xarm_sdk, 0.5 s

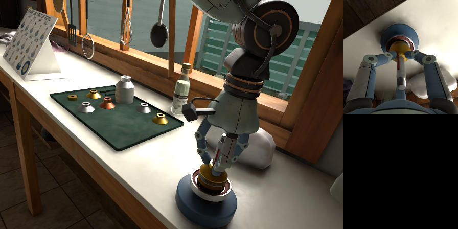R 555 -153 105, 0 4 -100, 42 91 3, 22, tips 0 -19 147, 16 9 147, -17 9 146. Base. Camera 326 -442 351, 34 84 -41, 94 -30 16
arm.set_servo_cartesian([554.9, -152.8, 104.9, 178.3, -1.1, 155.1])
arm.set_gripper_position(135)
arm.move_thumb(0.0, -19.4, 146.6)
arm.move_index(16.4, 9.1, 146.6)
arm.move_middle(-17.2, 9.4, 146.5)
base.move(0.0, 0.0, 0.0)

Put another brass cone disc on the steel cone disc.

arm.set_servo_cartesian([555.0, -152.8, 102.9, 178.3, -1.0, 155.1])
arm.set_gripper_position(152)
arm.move_thumb(0.0, -21.5, 146.7)
arm.move_index(18.4, 10.1, 146.6)
arm.move_middle(-19.3, 10.3, 146.5)
base.move(-0.1, 0.0, 0.0)
